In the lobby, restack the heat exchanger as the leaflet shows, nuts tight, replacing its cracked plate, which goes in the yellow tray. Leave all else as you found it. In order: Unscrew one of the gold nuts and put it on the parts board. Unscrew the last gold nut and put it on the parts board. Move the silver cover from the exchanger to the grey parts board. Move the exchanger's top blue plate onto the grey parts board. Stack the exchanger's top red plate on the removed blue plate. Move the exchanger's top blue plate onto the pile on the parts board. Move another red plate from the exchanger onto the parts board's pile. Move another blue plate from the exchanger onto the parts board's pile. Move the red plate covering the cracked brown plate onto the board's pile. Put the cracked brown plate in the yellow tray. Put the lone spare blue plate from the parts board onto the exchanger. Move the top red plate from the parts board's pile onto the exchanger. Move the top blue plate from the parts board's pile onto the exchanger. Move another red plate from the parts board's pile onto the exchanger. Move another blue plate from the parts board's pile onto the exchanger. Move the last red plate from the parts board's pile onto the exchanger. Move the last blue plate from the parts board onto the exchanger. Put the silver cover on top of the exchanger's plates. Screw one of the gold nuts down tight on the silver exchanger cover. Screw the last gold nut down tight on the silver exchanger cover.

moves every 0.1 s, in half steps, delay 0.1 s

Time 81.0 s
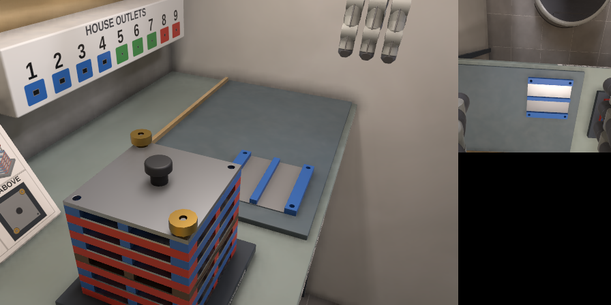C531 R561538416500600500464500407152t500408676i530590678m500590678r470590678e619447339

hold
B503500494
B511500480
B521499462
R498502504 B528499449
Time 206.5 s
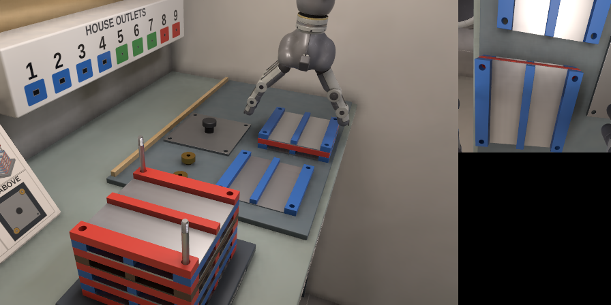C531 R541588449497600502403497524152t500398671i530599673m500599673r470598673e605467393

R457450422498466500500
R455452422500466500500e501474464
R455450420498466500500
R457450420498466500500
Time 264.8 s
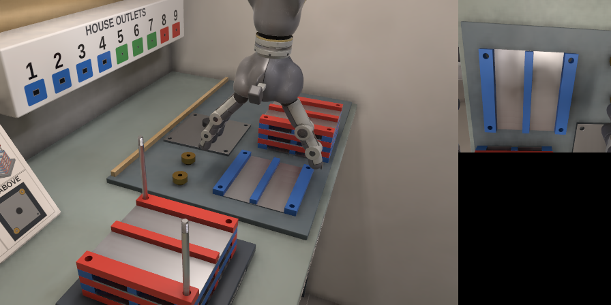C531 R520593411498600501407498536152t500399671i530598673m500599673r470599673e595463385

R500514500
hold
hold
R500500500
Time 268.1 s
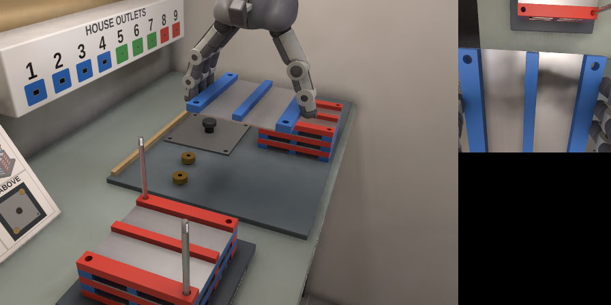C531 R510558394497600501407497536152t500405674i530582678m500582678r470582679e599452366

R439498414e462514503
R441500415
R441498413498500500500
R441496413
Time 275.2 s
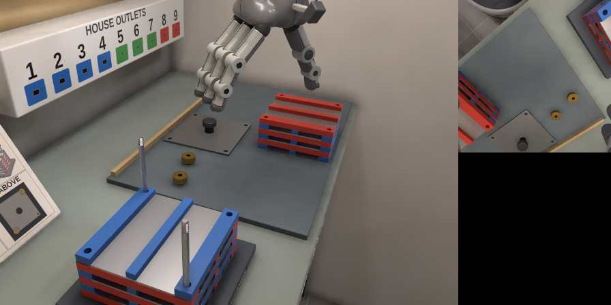C531 R520561410497600498414496450152t500398671i530599673m500599673r470599673e608456378

R555530585502466500500
R557532585500466500500
R557532585500466500500
R557532585500466500500
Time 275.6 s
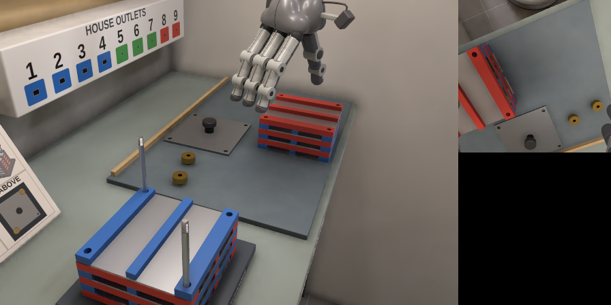C531 R534569432497600497433495426152t500398671i530599673m500599673r470599673e616463390

R557530583500464498500
R555532581500466500500e526538544
R548532572502470500500e525536540
R539532558502476500500
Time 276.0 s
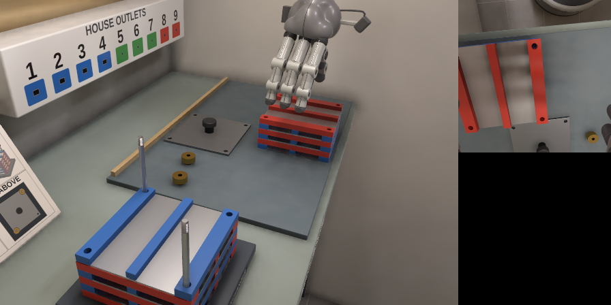C531 R545575449498600495453495412152t500398671i530599673m500599673r470599673e620469398

R523530536502486500500
R511524517502494500500
R504512504
hold
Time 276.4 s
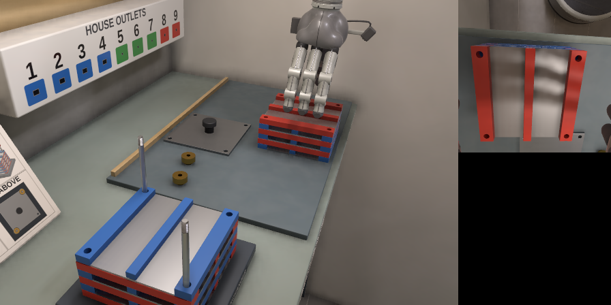C531 R551582458498600496465495407152t500398671i530599673m500599673r470599673e623475403

R498500500500500500500
R498500500
hold
hold
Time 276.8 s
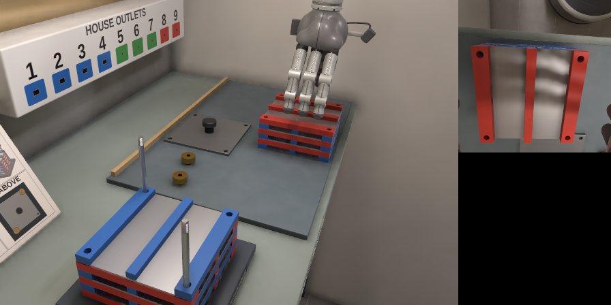C531 R551582458498600496465495406152t500398671i530599673m500599673r470599673e623475403

hold
R500510500
R500522500
R500536500
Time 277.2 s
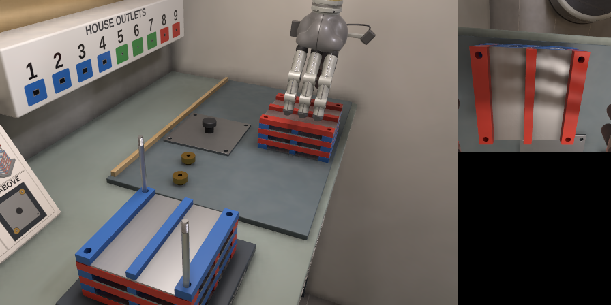C531 R551584458498600496465495407152t500398671i530599673m500599673r470599673e623476404

R500546500t500505503i500494503m500497502r500497502
R500540500t500513505i500487505m500489505r500489505
R500526500m500489505r500489505
R502512500t500506502i500490502m500490503r500490503
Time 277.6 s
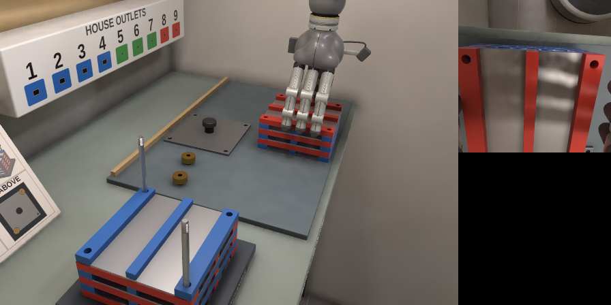C531 R551592458498600496465495407152t500407674i530589677m500591677r470591677e622479407

Rt500490495i500495501m500489501r500489501
Rt500496499i500495502m500496502r500496502
R500502500t500514506i500491504m500493504r500493504
Rt500533511i500483505m500489505r500489505
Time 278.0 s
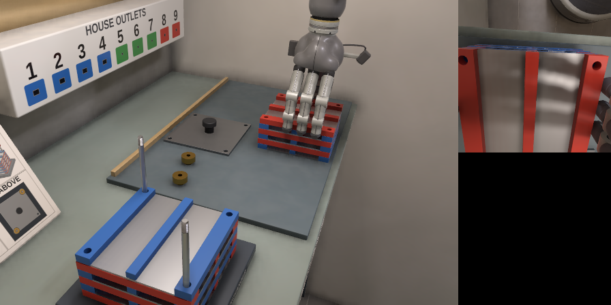C531 R551593458498600496465495407152t500401672i530585678m500585678r470585678e622479407

Rt500535511m500482505r500482505
R500500498t500540511i500477503m500475503r500476503
R498490498i500476503m500474503r500474503
R496476496m500476503r500476503
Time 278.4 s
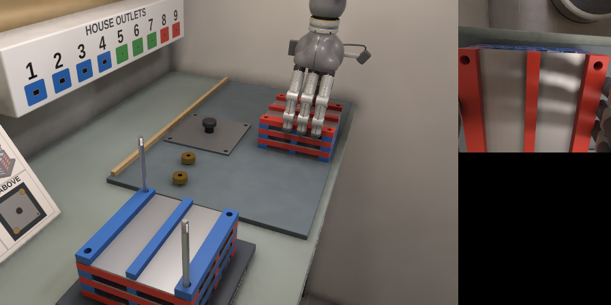C531 R551592457498600496465496407152t500404674i530583678m500583679r470583679e622478407

R489458483i500479503m500478503r500478503
R479446466
R465446445e493466469
R456452426500500498500e487466467
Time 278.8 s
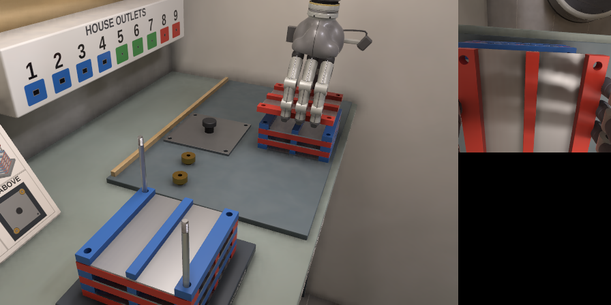C531 R547583452498600496465496407152t500404673i530582678m500582678r470582678e621474403

R451456419
R449456419
R449456419
R451458419
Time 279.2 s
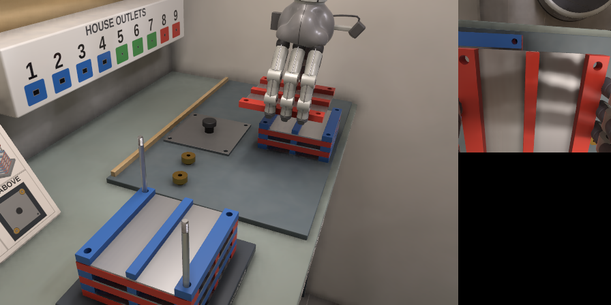C531 R536573434499600497465497407152t500404674i530582678m500582678r470582678e618466394

R451458417
R449456419500500500500e481480468
R449458419
R449464419
